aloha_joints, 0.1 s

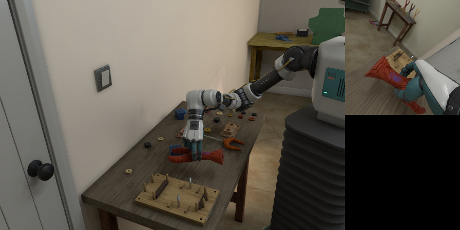R joints 10 43 116 65 -78 -19, 454 -298 102, 2 7 -100, 75 66 6, 38, tips 16 20 124, 23 71 125, 6 74 125, -10 42 56, -22 42 51. Torso joints 338. Base. Camera 1091 422 755, -52 -73 -44, -80 60 -4
[0.166, 0.758, 2.033, 1.130, -1.359, -0.325, 0.40, 0.016, 0.020, 0.124, 0.023, 0.071, 0.125, 0.006, 0.074, 0.125, -0.010, 0.042, 0.056, -0.022, 0.042, 0.051, 0.338, 0.000, 0.000, 0.000]

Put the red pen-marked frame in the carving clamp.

[0.157, 0.729, 2.006, 1.111, -1.365, -0.352, 0.25, 0.019, 0.062, 0.107, 0.021, 0.047, 0.117, 0.006, 0.053, 0.117, -0.011, 0.042, 0.057, -0.022, 0.042, 0.051, 0.362, 0.000, 0.000, 0.000]
